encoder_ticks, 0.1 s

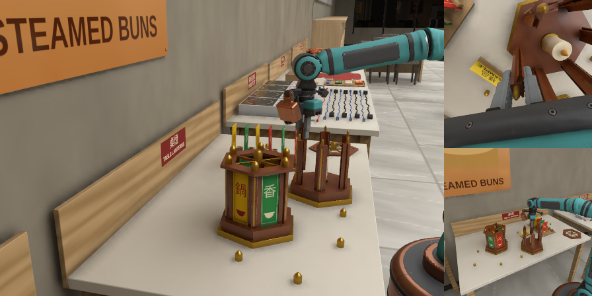R joints -17 0 100 0 79 -46, 633 174 190, 0 0 -100, -89 45 0, 17. Camera 417 1602 580, 32 -90 -29, -94 -33 0
1855,2051,3191,2047,2949,1520,17

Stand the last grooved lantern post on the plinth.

1855,2053,3203,2047,2935,1520,0
